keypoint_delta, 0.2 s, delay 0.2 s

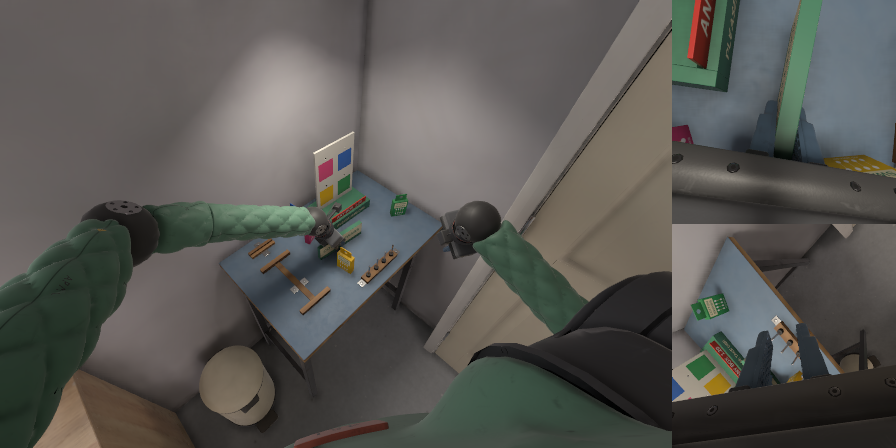R 301 679 511, 2 91 42, 22 41 -89, 27. L 10 881 670, 38 87 31, 63 0 -78, 15. Base. Head -23 49. Camera 1693, 0 76 65, 100 0 0

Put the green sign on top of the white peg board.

R500500500 L501448508492498514511498490 B500500500
